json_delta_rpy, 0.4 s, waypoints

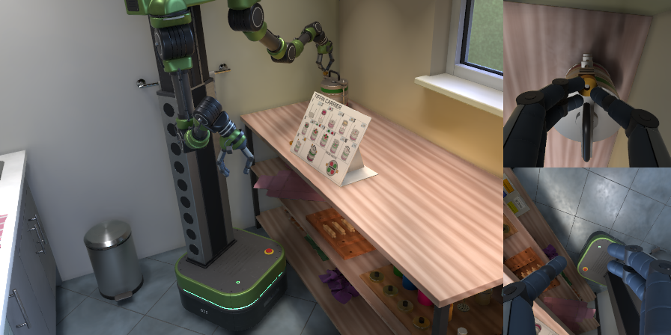R 395 -337 1011, -1 -1 -100, -83 -56 1, 48, tips 0 -33 146, 12 32 146, -12 32 147. L 84 920 995, 0 -1 -100, 57 82 -1, 6, tips 0 13 146, 12 -11 146, -12 -11 145. Base. Camera 1337 -1455 1762, -55 70 -45, 81 57 -9

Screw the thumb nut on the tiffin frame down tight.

{"right": {"position": {"x": 0.3, "y": 0.9, "z": -0.1}, "grip": 0.39, "thumb": {"thumb_x": 0.0, "thumb_y": -0.3, "thumb_z": 0.0}, "index": {"index_x": 0.0, "index_y": 0.2, "index_z": 0.0}, "middle": {"middle_x": 0.0, "middle_y": 0.2, "middle_z": 0.0}}, "left": {"position": {"x": 1.3, "y": 1.0, "z": -11.9}, "rotation": {"roll": 0.2, "pitch": -0.3, "yaw": 19.0}, "thumb": {"thumb_x": 0.0, "thumb_y": 0.2, "thumb_z": -0.2}, "index": {"index_x": 0.0, "index_y": -0.5, "index_z": -0.4}, "middle": {"middle_x": 0.0, "middle_y": -0.5, "middle_z": 1.1}}, "base": {"forward": 0.0, "left": -0.1, "turn_left": 0.0}}
